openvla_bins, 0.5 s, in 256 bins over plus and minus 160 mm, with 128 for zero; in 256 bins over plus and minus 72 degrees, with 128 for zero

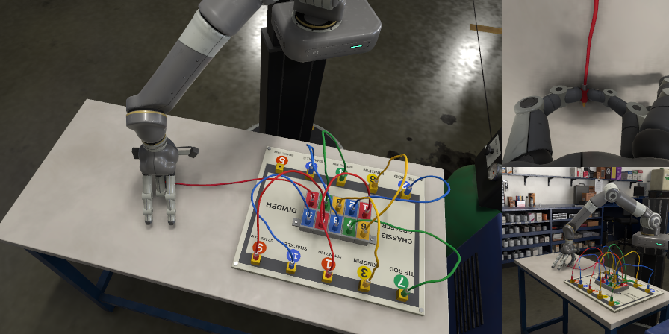R -237 48 1073, 0 61 79, -2 79 -61, 7, tips 0 -18 158, 30 124 157, 0 13 160, -30 124 157. Base. Camera 919, 0 -56 -83

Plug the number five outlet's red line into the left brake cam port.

128 122 120 128 128 128 0 128 131 127 128 122 133 128 124 127 128 119 135 128 128 128
